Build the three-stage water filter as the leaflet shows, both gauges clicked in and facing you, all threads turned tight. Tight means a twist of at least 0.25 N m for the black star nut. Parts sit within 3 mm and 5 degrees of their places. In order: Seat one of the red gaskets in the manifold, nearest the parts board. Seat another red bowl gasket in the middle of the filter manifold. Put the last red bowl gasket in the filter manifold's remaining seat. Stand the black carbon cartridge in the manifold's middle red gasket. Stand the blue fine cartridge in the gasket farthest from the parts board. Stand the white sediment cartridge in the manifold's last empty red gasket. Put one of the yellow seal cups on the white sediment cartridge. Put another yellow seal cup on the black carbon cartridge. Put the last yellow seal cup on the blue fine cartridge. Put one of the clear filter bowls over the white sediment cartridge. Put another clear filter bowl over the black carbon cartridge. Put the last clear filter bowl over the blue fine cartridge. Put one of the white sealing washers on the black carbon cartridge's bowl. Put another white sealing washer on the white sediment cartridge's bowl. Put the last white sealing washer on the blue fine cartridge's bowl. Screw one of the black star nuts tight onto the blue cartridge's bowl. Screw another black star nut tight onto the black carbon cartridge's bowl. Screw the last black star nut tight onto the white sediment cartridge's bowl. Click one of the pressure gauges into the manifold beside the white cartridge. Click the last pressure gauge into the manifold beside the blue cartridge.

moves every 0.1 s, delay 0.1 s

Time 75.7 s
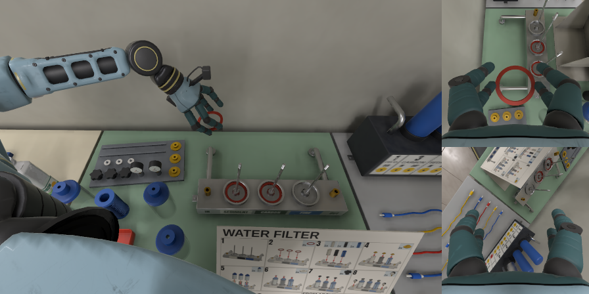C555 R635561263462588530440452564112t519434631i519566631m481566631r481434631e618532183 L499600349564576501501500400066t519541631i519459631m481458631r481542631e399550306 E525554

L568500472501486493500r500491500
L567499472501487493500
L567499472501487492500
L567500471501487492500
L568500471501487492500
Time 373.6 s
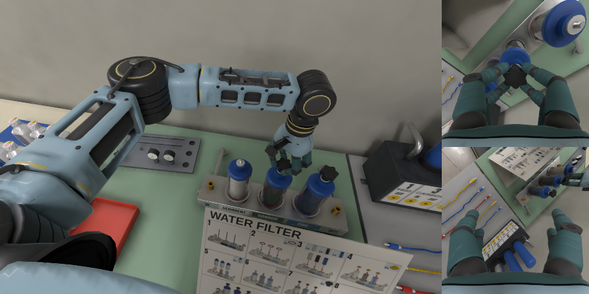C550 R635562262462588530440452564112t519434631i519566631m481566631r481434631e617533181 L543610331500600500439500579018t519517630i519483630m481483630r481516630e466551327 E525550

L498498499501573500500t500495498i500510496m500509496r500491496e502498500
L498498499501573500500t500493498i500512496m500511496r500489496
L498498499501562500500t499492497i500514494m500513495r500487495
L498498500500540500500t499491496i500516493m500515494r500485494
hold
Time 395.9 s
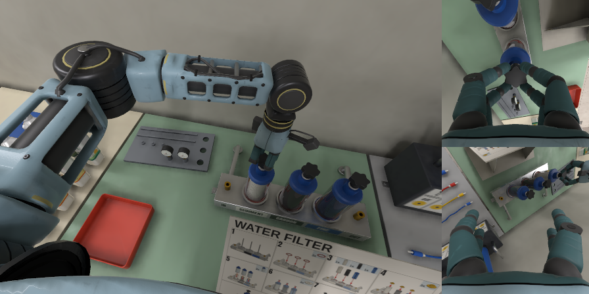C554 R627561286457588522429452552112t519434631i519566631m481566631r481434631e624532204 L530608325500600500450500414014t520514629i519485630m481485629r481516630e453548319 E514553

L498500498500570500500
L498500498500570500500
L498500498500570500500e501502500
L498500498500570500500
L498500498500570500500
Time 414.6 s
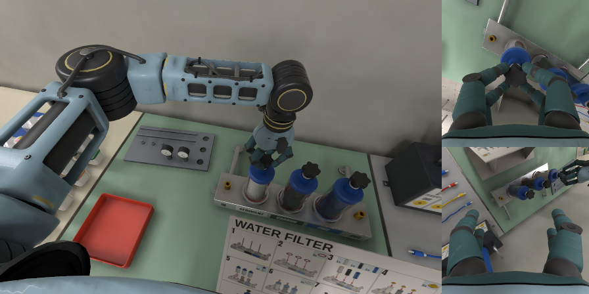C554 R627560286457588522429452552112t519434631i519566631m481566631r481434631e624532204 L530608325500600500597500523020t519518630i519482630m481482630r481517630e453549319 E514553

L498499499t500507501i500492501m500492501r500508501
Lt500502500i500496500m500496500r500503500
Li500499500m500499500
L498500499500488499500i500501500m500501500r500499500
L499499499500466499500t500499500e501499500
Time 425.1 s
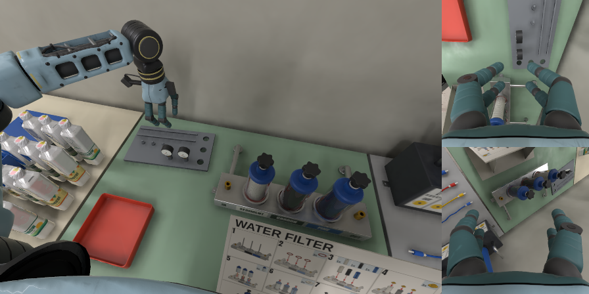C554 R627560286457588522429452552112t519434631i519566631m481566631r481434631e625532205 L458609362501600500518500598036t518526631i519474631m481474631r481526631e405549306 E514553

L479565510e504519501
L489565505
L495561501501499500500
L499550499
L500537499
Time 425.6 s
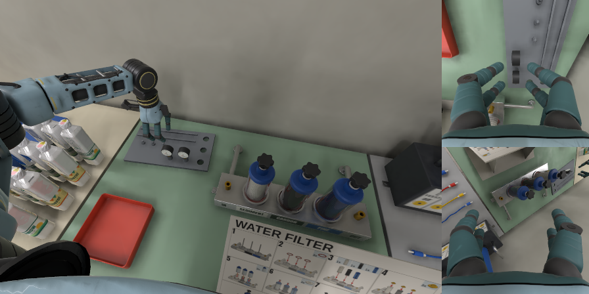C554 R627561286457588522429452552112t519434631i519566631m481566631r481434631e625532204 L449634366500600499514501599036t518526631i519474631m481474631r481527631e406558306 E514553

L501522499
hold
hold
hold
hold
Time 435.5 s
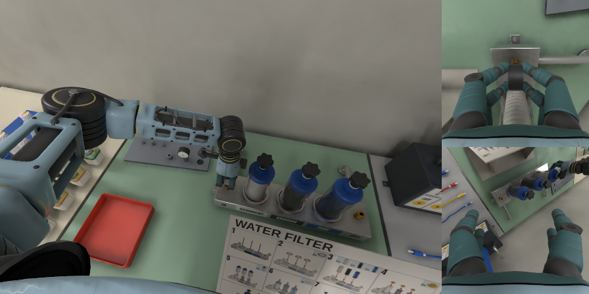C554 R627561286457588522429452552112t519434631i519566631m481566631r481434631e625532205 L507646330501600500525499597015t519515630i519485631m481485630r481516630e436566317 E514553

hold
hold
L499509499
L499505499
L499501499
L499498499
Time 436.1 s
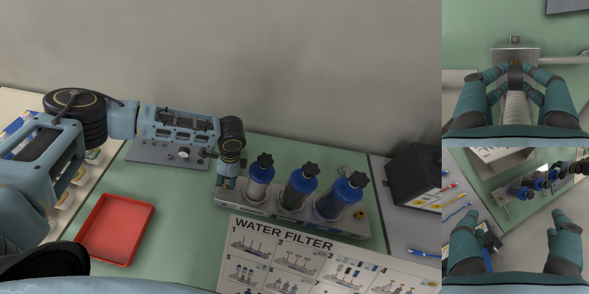C553 R627561287457588522429452552112t519434631i519566631m481566631r481434631e625533206 L507646331501600501525499597014t519515630i519485630m481485630r481516630e436566318 E514553

hold
hold
hold
L500499499t500475486i500537475m500536476r500463476
L500500499t500491496i500514494m500514494r500486494
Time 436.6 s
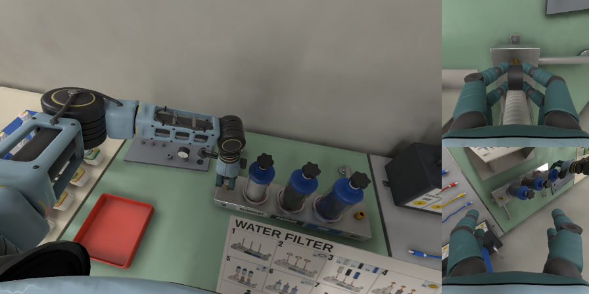C554 R627561286457588522429452552112t519434631i519566631m481566631r481434631e625532204 L507646330501600500525500597015t519515630i519484631m481485630r481516630e435566317 E514553

Lt500501500i500499500m500499500r500501500
Lt500503500i500497500m500497500r500503500
Lt500504500i500495500m500495500r500505500
Lt500507500i500492500m500493500r500507500
Lt500507500m500493500
Lt500504501i500496500m500496501r500504501
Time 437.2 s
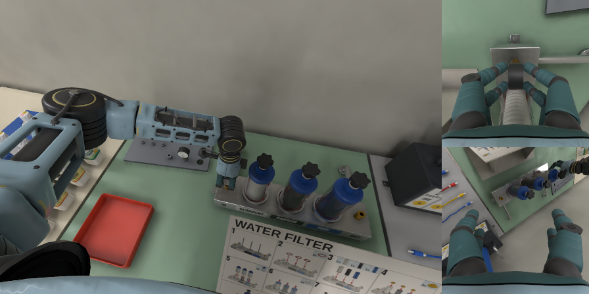C554 R627561286457588522429452552112t519434631i519566631m481566631r481434631e625532204 L507646330501600500525500597026t519521630i519479631m481479630r481521630e435566317 E514553

hold
hold
hold
hold
L499493499
L498485499t500501500i500499500m500499500r500501500
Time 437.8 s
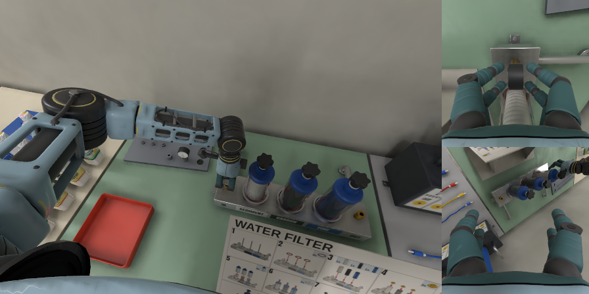C554 R627561286457588522429452552112t519434631i519566631m481566631r481434631e625532204 L507646330500600500525500597034t519525631i519475631m481475631r481525631e435566317 E514553

L498472499
L498463500500498500500
L496461502500493500500
L493466505500486500500
L490478507500480500500
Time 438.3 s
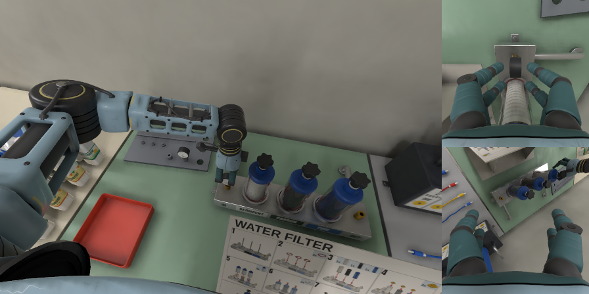C554 R627561286457588522429452552112t519434631i519566631m481566631r481434631e625532204 L507635330501600501523499597035t519526631i519474631m481475631r481526631e433562317 E514553

L488490508500477500500e491494499
L487498508499475500500e493497499
L487501508499475500500
L488501509500475500500
L488501509500475500500
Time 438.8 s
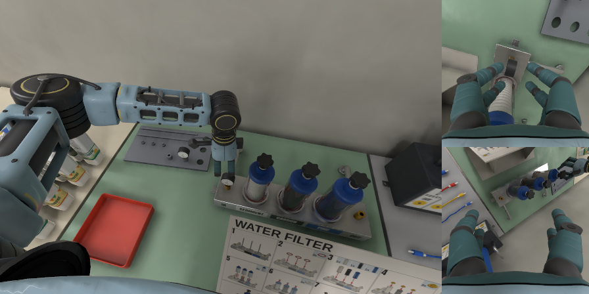C554 R627561286457588522429452552112t519434631i519566631m481566631r481434631e625532204 L503630333501600500492500600035t519526631i519474631m481474631r481526631e429559317 E514553

L488501509500475500500
L487501508500475500500
L487501508500475500500
L487502508500475500500
L488502509500475500500
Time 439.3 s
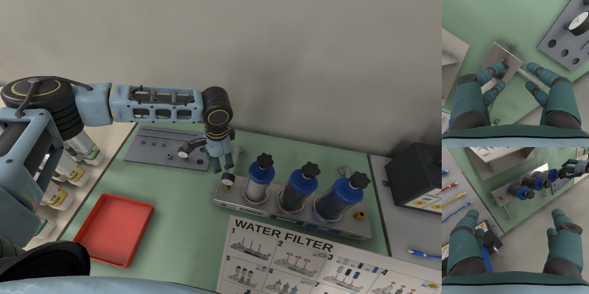C554 R627561286457588522429452552112t519434631i519566631m481566631r481434631e625532204 L499631337501600500461500592035t519526631i519474631m481474631r481526631e426560316 E514553

L488502509500474500500
L488501509500474500500
L488501508500475500500e496498499
L488501508500475500500
L487501509500475500500
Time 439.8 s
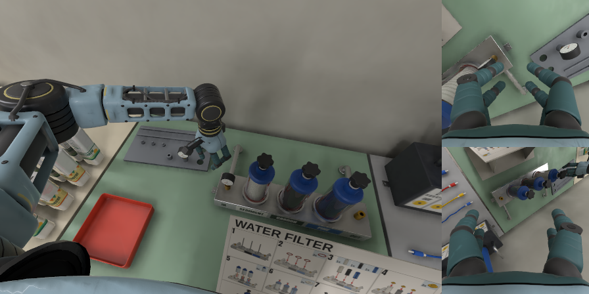C554 R627561286457588522429452552112t519434631i519566631m481566631r481434631e625532204 L494632341500600500428500570035t519526631i519474631m481474631r481526631e423561315 E514553

L487501509500475500500
L487501509500475500500
L488501508500475500500
L488502508500475500500
L487502508500475500500
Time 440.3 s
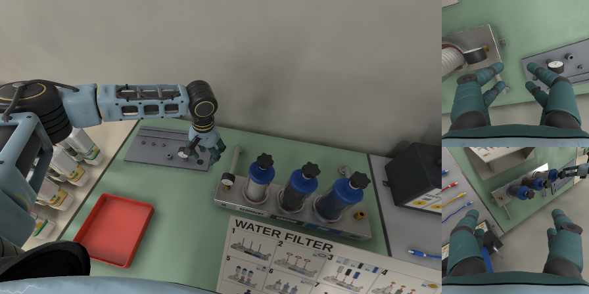C554 R627561286457588522429452552112t519434631i519566631m481566631r481434631e625532204 L489632345500600500409500540035t519526631i519474631m481474631r481526631e421561314 E514553

L487502509500475500500
L487501509501475500500
L488501509501475500500
L488501508500475500500
L488501508500475500500
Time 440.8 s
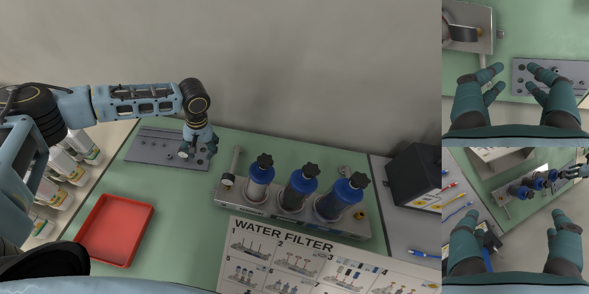C554 R627561286457588522429452552112t519434631i519566631m481566631r481434631e625532204 L484633348500600500400500506035t519526631i519474631m481474631r481526631e418562313 E514553

L488501508500475500500e497498499
L488501509500475500500
L488501509500475500500
L487502509500475500500
L487502508500474500500
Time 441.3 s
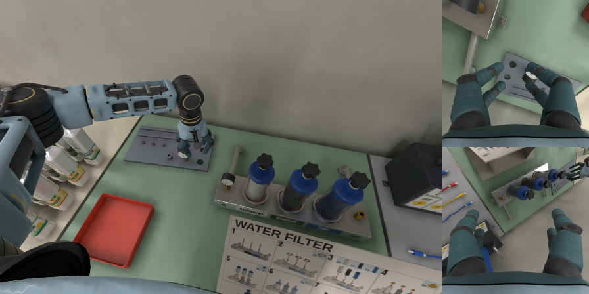C554 R627561286457588522429452552112t519434631i519566631m481566631r481434631e625532204 L480634352500600500404500471035t519526631i519474631m481474631r481526631e417561312 E514553

L487501508500474500500
L488501508500475500500
L488501509501475500500
L488501509501475500500
L487501509501475500500
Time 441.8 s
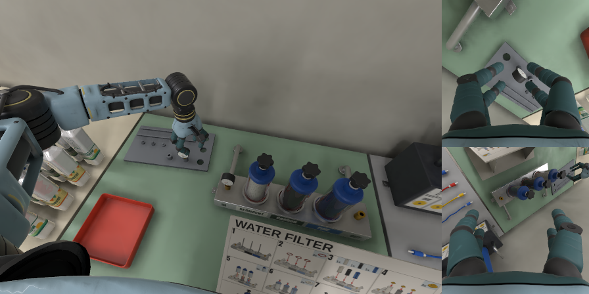C554 R627561286457588522429452552112t519434631i519566631m481566631r481434631e625532204 L475634356500600500421500439035t519526631i519474631m481474631r481526631e415562311 E514553

L487501508500475500500
L488501508500475500500e499498500
L488501508500475500500
L488501509500475500500
L488502508500475500500
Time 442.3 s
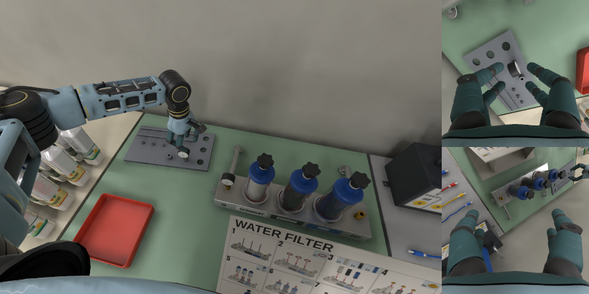C554 R627561286457588522429452552112t519434631i519566631m481566631r481434631e625532204 L471635359500600500444500417035t519526631i519474631m481474631r481526631e414562310 E514553

L488503508500475500500
L489508508501476500500
L490514507501479500500
L492520505501485500500
L495522502500491500500
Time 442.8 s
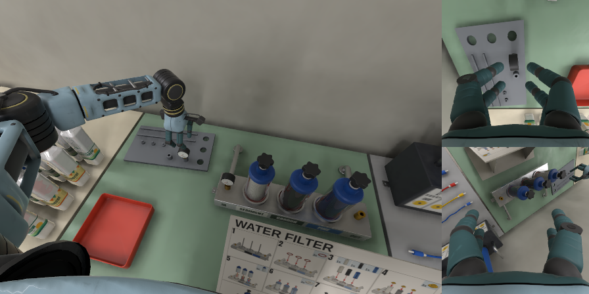C554 R627561286457588522429452552112t519434631i519566631m481566631r481434631e625532204 L466637363500600500479500402035t519526631i519474631m481474631r481526631e414563310 E514553

L497517500
hold
hold
hold
hold
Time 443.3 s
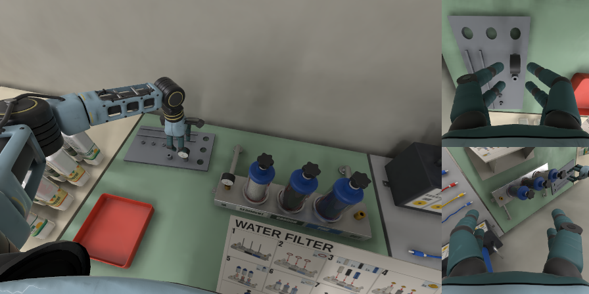C554 R627561286457588522429452552112t519434631i519566631m481566631r481434631e625532204 L465643364499600500487500401035t519526631i519474631m481474631r481526631e415566310 E514553

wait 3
L499505500
L500511500
L500519500
L500524500
L499525499
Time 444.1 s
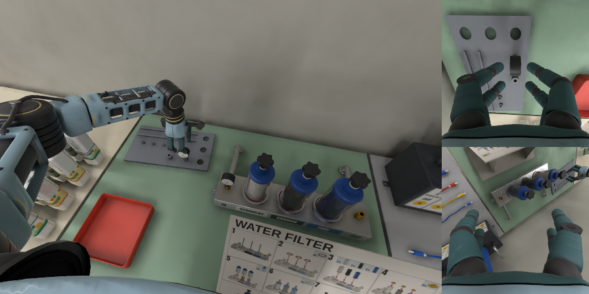C554 R627561286457588522429452552112t519434631i519566631m481566631r481434631e625532204 L465646364499600500487500401035t519526631i519474631m481474631r481526631e416567310 E514553

L499523499501501499500
L499518499
L499514499e505503501
hold
L499504499500500500500
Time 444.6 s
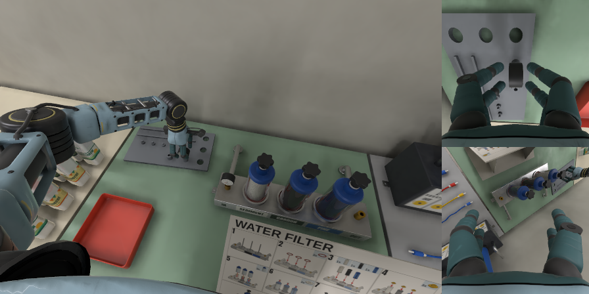C554 R627561286457588522429452552112t519434631i519566631m481566631r481434631e625532204 L465655364500600500486500401035t519526631i519474631m481474631r481526631e419571310 E514553

hold
L499500499t500495500i500505500m500506500r500495500
hold
Lt500495500r500495500
Lt500495500i500504500m500506500r500495500
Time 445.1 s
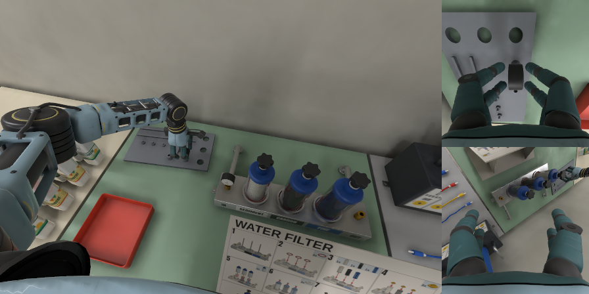C554 R627561286457588522429452552112t519434631i519566631m481566631r481434631e625532204 L465657364500600500486500401029t519522631i519477631m481478631r481523631e419571310 E514553

Lt500495500i500504500m500506500r500495500
Lt500495500i500504500m500506500r500495500
Lt500495500i500504500m500503500r500497500
Lt500498500i500502500m500504499r500497499
Lt500496498i500507498m500509497r500491497
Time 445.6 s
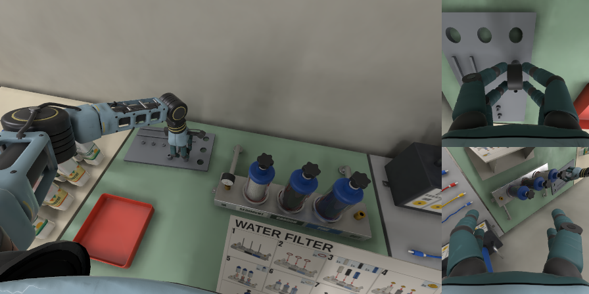C554 R627561286457588522429452552112t519434631i519566631m481566631r481434631e625532204 L465656364500600500486500401020t519517631i519481631m481483632r481519632e419571310 E514553

Lt500493496i500513495m500514494r500486494
Lt500492497i500514495m500515494r500486495
Li500513495
hold
hold
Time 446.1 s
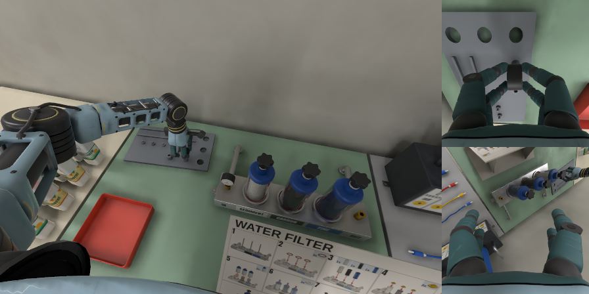C554 R627561286457588522429452552112t519434631i519566631m481566631r481434631e625532204 L465657364500600500486500401017t519516631i519482631m481484631r481517631e419571310 E514553

L499493499i500512496
L499486499
L499476499
L499467499
L499454499
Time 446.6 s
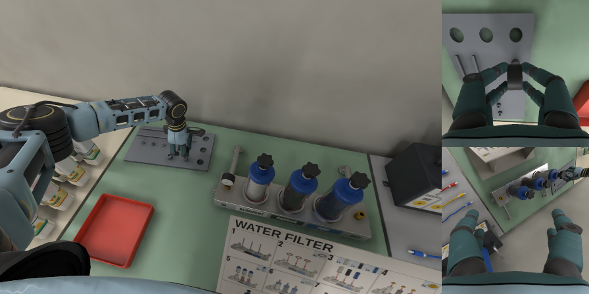C554 R627561286457588522429452552112t519434631i519566631m481566631r481434631e625532204 L465653364500600500486500401017t519516631i519482631m481484631r481517631e418570310 E514553

L500442499
L499435499
L499431499e491473501
L499430499
L499429499
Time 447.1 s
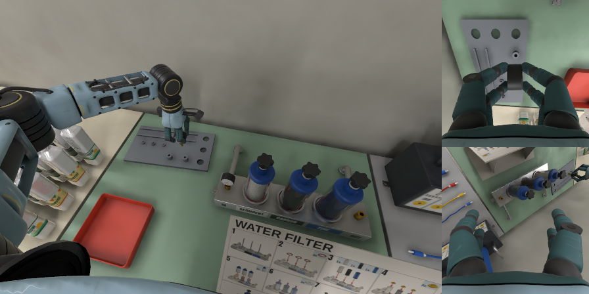C554 R627561286457588522429452552112t519434631i519566631m481566631r481434631e625532204 L465631364500600501486501401017t519516631i519482631m481484631r481517631e413561310 E514553

L499429499
L499429499
L499433499
L499439499e504477502
L499452499
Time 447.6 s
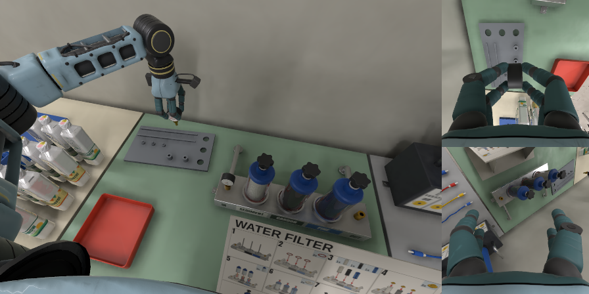C554 R627561286457588522429452552112t519434631i519566631m481566631r481434631e625532204 L465603364500600501486501401017t519516631i519482631m481484631r481517631e411552310 E514553

L499464499
L499479499
hold
L499496499
hold
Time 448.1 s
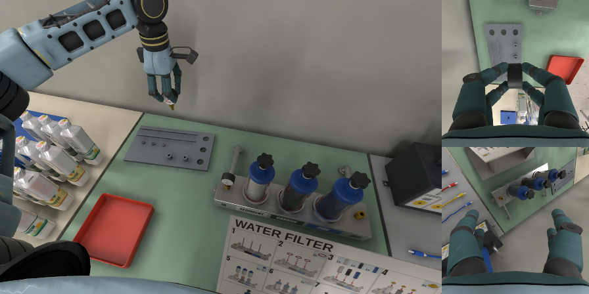C554 R627560286457588522429452552112t519434631i519566631m481566631r481434631e625532204 L465589364500600500486500401017t519516631i519482631m481484631r481517631e412546310 E514553

hold
hold
B499499497
B498494488
B495488474
B492481461
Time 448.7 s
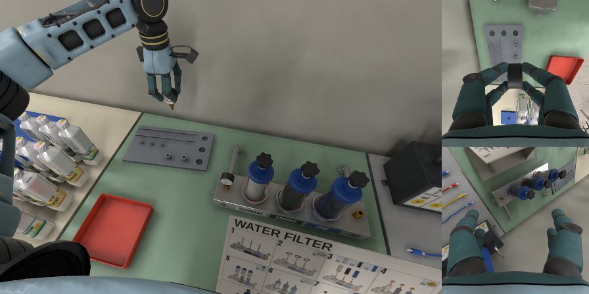C554 R627560286458588522429453552112t519434631i519566631m481566631r481434631e626532204 L466589364500600500486500401017t519516631i519482631m481484631r481517631e413546310 E514553

B488476449
B486471439
B484467431
B483465426
B482464423
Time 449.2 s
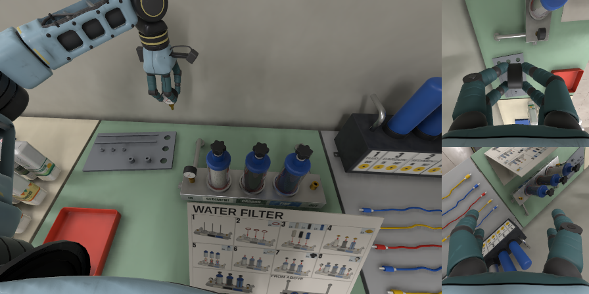C554 R627560286457588522429452552112t519434631i519566631m481566631r481434631e625532204 L465588364500600500486500401017t519516631i519482631m481484631r481517631e412546310 E514553

B482464423
B483465425
B484467430
B486471437
B488475446
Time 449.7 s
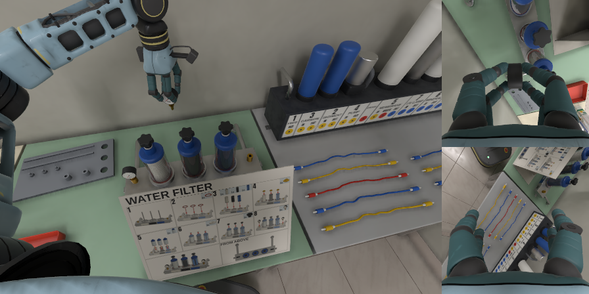C554 R627561286457588522429452552112t519434631i519566631m481566631r481434631e624532204 L465588364500600500486500401017t519516631i519482631m481484631r481517631e411546310 E514553

B490480457
B493486470
B497492484
hold
hold
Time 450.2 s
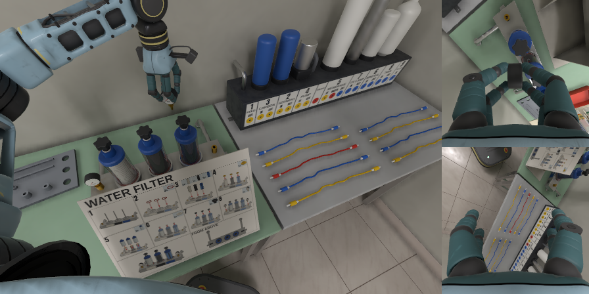C553 R627561287457587523429452552112t519434631i519566631m481566631r481434631e624533206 L465588364500600500486500401017t519516631i519482631m481484631r481517631e411546311 E514553

hold
hold
hold
L506498498500497500500
L512499500500493500500
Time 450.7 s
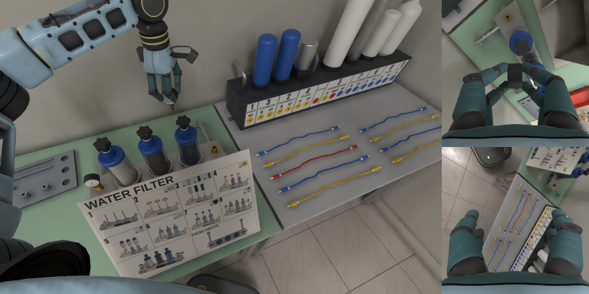C554 R627560286457588522429452552112t519434631i519566631m481566631r481434631e625532204 L465588364500600500486500401017t519516631i519482631m481484631r481517631e412546310 E514553

L521500503500488500500
L530501504500484500500
L539503504501480500500
L544507504501477500500
L546517504501475500500
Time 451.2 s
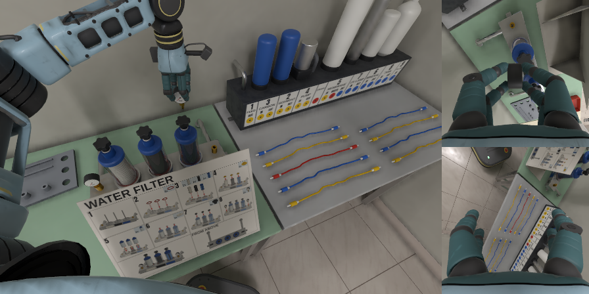C554 R627560286457588522429452552112t519434631i519566631m481566631r481434631e625532204 L474589365500600500503500400017t519516631i519482631m481484631r481517631e419546314 E514553

L545530504501476500500
L538546503500479499500e532516508
L529558503501484499500
L518566501501489499500
L510570500501494499500
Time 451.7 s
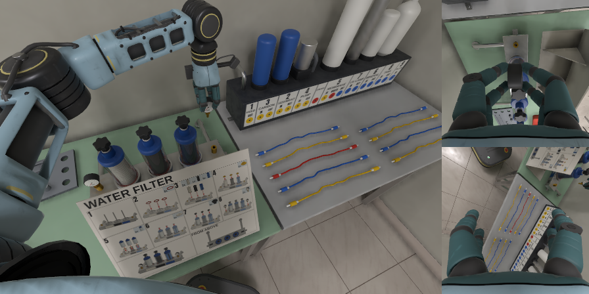C554 R627561286457588522429452552112t519434631i519566631m481566631r481434631e624532204 L491602368499600500533500406017t519516631i519482631m481484631r481517631e433550318 E514553

L504569499
L500564499
L499551499
L498538499e507513499
L498522499e504507499
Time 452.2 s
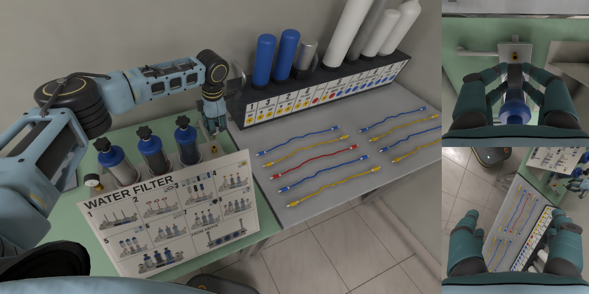C554 R627560286457588522429452552112t519434631i519566631m481566631r481434631e625532204 L495628368500600500539500408017t519516631i519482631m481484631r481517631e438562318 E514553

hold
hold
hold
hold
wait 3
L497506499500503500500
